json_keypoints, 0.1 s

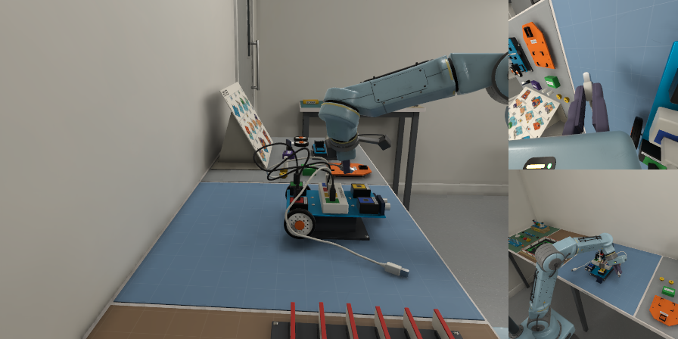R 467 -278 100, -17 -52 -84, -10 85 -51, 11. Base. Camera 609 675 376, 9 -95 -29, -100 -9 -1
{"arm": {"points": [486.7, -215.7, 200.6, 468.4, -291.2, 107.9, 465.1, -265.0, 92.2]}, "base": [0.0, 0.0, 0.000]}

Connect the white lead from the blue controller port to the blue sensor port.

{"arm": {"points": [482.2, -194.2, 210.7, 465.4, -265.9, 115.4, 466.6, -249.1, 104.7]}}
